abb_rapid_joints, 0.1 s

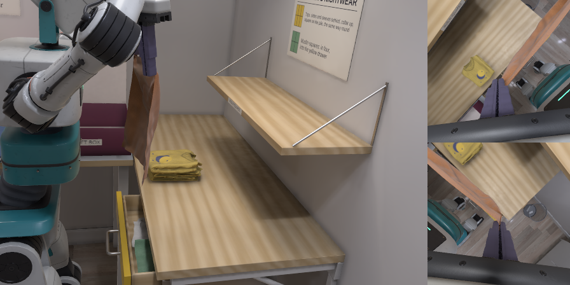R joints 139 42 -82 105 -47 112 -142, 309 -169 1288, 13 3 -99, 60 -79 6, 3. L joints 137 34 -78 105 -50 108 -138, 311 115 1287, 20 -4 -98, -64 -76 -10, 2. Torso joints 391. Base. Camera 184 -1171 1504, 27 89 -36, 96 -26 9
T_ROB_R: MoveAbsJ [139.1,41.7,-81.7,105.1,-47.3,111.9,-142.3], vmax, fine, tool0;
T_ROB_R: g_MoveTo 2.6;
T_ROB_L: MoveAbsJ [137.3,33.9,-77.6,105.2,-50.4,107.9,-138.0], vmax, fine, tool0;
T_ROB_L: g_MoveTo 1.8;
Set_torso [391.2];
Set_base [0.0,0.0,0.0];

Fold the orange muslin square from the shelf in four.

T_ROB_R: MoveAbsJ [139.1,41.8,-81.7,105.1,-47.3,112.0,-142.3], vmax, fine, tool0;
T_ROB_R: g_MoveTo 5.4;
T_ROB_L: MoveAbsJ [137.3,33.8,-77.6,105.1,-50.4,108.1,-138.1], vmax, fine, tool0;
T_ROB_L: g_MoveTo 3.2;
Set_base [0.2,0.0,0.0];
